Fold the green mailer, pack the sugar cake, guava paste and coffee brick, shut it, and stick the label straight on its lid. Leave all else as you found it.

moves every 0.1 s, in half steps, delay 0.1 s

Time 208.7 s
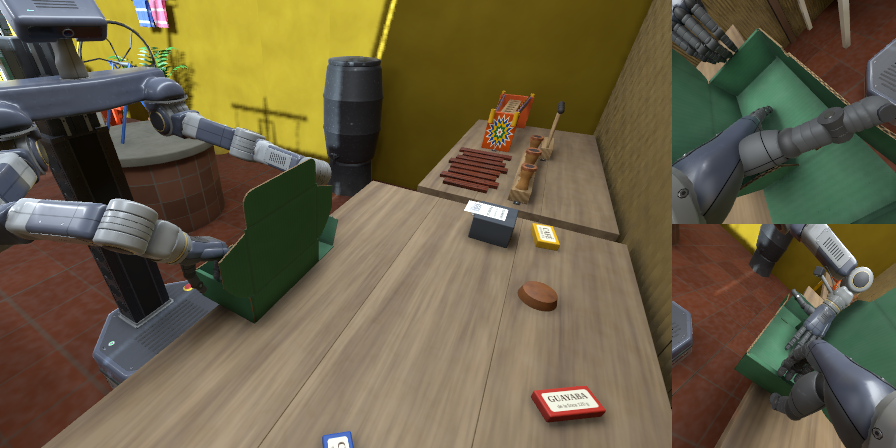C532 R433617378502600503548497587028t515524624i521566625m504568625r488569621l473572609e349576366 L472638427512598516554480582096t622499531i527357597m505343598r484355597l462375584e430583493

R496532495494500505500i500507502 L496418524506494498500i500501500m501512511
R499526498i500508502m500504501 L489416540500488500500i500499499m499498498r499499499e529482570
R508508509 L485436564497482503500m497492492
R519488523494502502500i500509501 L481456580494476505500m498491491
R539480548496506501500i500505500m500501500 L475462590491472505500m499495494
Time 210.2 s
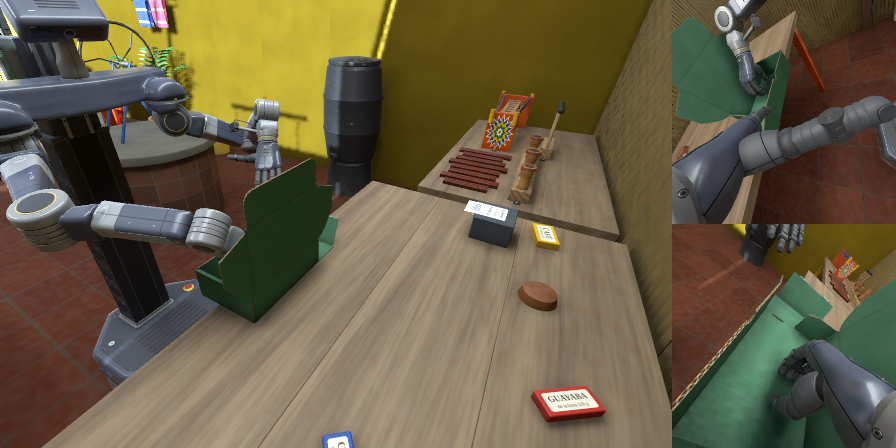C532 R453636400500600500555500584030t516524624i521569625m504569625r488569621l473572609e365582380 L439617486501600507487493599096t622499531i526356597m505347602r483355597l462375584e412606567

L478574495520480486500
Rt500501500 L495576478524484485500
L504564473523488487500
Rt499502500 L524536473518496493500
Rt500504500i500499500m500499500 L544510469513506500500
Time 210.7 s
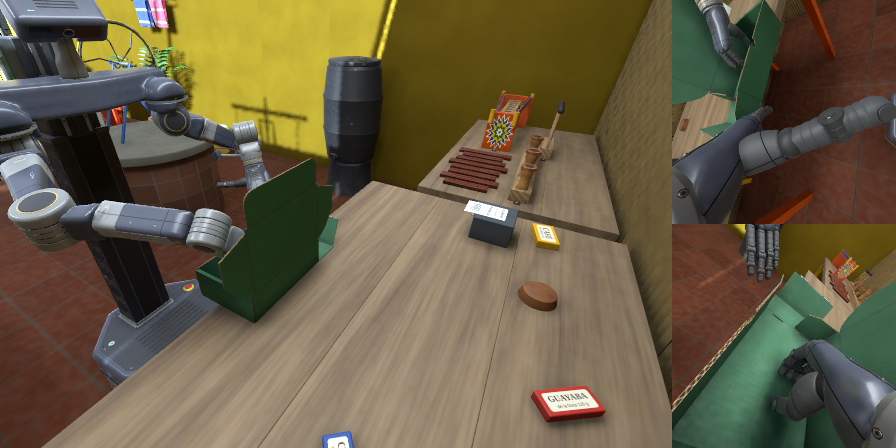C532 R453636400500600500555500584030t515523624i521568625m504569625r488569621l473572609e366582380 L439633482510596526472477593096t622499531i526356597m505347602r483355597l462375584e414609562

Rt500510498i500496499m500498499 L556498470508516501500
Rt501516497i500493499m500496499 L557498474506522501500l499500499
Rt501515497m500497499 L556498477503528500500l497498497e528474477
Ri500496499m500499500 L559500477500534500500r499500500l499499498e525476480
Rt500509498i500501500m500501500 L552500475497536500500r498499499l500499498e521484475
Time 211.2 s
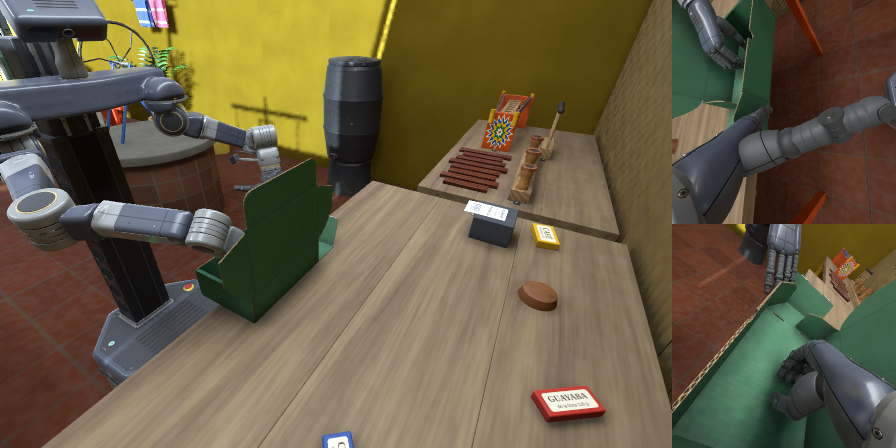C532 R453636400500600499555501584020t516528623i521563624m504565624r488569621l473572609e365582380 L455633475515595529495472596096t622499531i526356597m505347602r483356598l460375583e424601554

Rt500504500i500503501m500502501 L543502470497536500500r497498498l502502502e520486471
Rt499502500i500503501 L537502467497536500500m498498498r499499499
Rt499501500i500504501m500502501 L533502465497534500500m497497497r501501500
Rt499500501 L531502462497534500500m496496496r501501501
Rt499499501i500505501 L527504457497536500500m496495494
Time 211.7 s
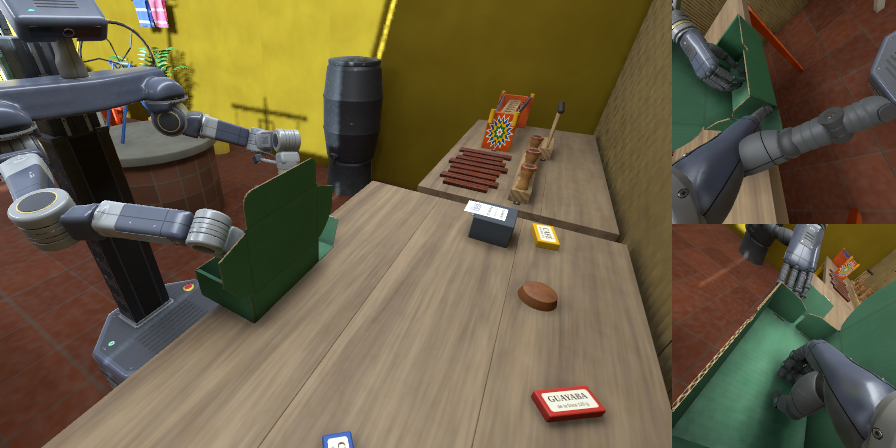C532 R453636400500600499555501584022t516528623i521563624m504566624r488569621l473572609e365582380 L465633467523595521524474593096t622499531i526357597m504348603r482355597l462377584e428598546

Rm500502501 L520504452496536501500i501499499m498496494
L511504447496534501500i502496496m501499498
Rt499500500m500502500 L497504446496526501500i503493492m503502502
L486502452497518500500i504493490m503503504
L488500473
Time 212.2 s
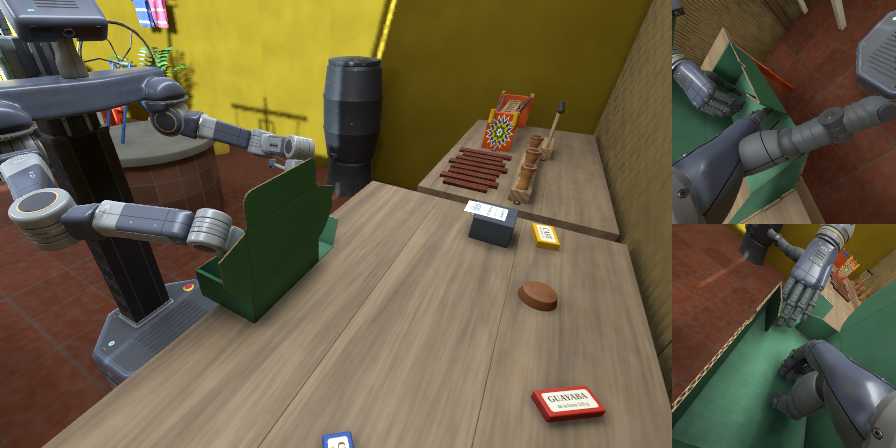C532 R453636400500600500555500584025t516526624i521566625m504568625r488569621l473572609e366582380 L468634453526596510551477583096t622499531i527354595m503345599r482355597l462377584e433595533

L494500492500502500500i503496493
Rt499501500 Li501495493
Rt500503500i500501501m500500501 Li500495493
Rt500504499m500499500 Li498496493
Rt500505499i500500501 Li497500499
